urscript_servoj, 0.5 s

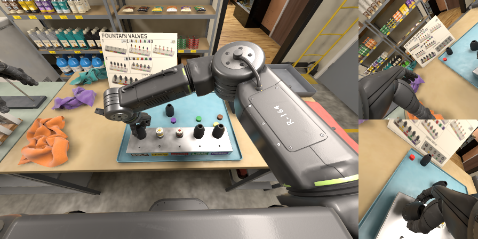R joints 100 -11 -107 89 82 -81 119, 406 156 87, -28 9 -96, 91 -29 -29, 39, tips 13 13 104, 21 65 105, 5 66 105, -8 36 47, -18 35 43. L joints 45 114 -24 124 103 -65 24, 382 402 307, 0 0 -100, -100 0 0, 81, tips 13 10 103, 18 -89 104, 3 -89 105, -11 -90 102, -24 -88 86. Torso joints 666. Base. Head -1 53. Camera 127 1 528, 60 -2 -80, -2 -100 0
servoj([1.7525, -0.1843, -1.8628, 1.5571, 1.4364, -1.4052, 2.0686]) # right
rq_move(131) # right
set_thumb([0.013, 0.013, 0.104]) # right
set_index([0.021, 0.065, 0.105]) # right
set_middle([0.005, 0.066, 0.105]) # right
set_ring([-0.008, 0.036, 0.047]) # right
set_little([-0.018, 0.035, 0.043]) # right
servoj([0.7871, 1.9886, -0.4171, 2.1582, 1.7961, -1.1359, 0.4208]) # left
rq_move(0) # left
set_thumb([0.013, 0.010, 0.103]) # left
set_index([0.018, -0.089, 0.104]) # left
set_middle([0.003, -0.089, 0.105]) # left
set_ring([-0.011, -0.090, 0.102]) # left
set_little([-0.024, -0.088, 0.086]) # left
set_torso([0.666])
set_base([0.000, 0.000, 0.0000])
set_head([-0.0244, 0.9244])

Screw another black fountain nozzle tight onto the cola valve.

servoj([1.6825, -0.1023, -1.8020, 1.6105, 1.3228, -1.3088, 1.5665]) # right
rq_move(82) # right
set_thumb([0.013, 0.005, 0.105]) # right
set_index([0.020, 0.073, 0.106]) # right
set_middle([0.005, 0.074, 0.106]) # right
set_ring([-0.009, 0.034, 0.049]) # right
set_little([-0.018, 0.034, 0.045]) # right
servoj([0.7857, 1.9875, -0.4172, 2.1590, 1.7939, -1.1351, 0.4224]) # left
